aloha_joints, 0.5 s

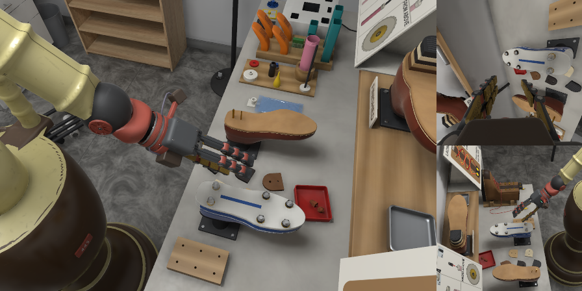R joints -24 -26 55 114 1 -12 110, 524 219 299, 69 30 -66, -71 8 -70, 60. Torso joints 260. Camera 634 -109 854, -23 54 -81, 92 39 -1
[-0.417, -0.453, 0.954, 1.993, 0.013, -0.206, 1.923, 0.45, 0.260]

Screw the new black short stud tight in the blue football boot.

[-0.414, -0.470, 0.966, 2.008, -0.007, -0.247, 1.940, 0.45, 0.260]
